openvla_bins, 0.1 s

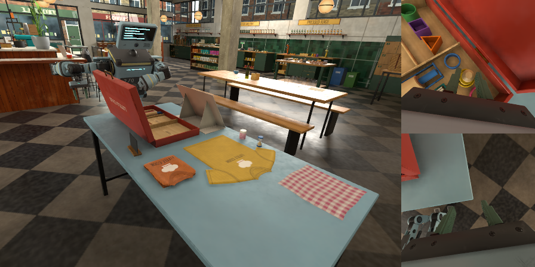R -887 -268 1559, 10 96 25, -74 24 -62, 59. L -553 -163 1598, -14 95 -27, -99 -11 13, 33. Base. Camera 588, 4 -91 -41

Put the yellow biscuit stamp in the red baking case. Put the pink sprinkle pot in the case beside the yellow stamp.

128 128 128 128 128 128 137 128 128 128 128 128 128 92 128 128 128
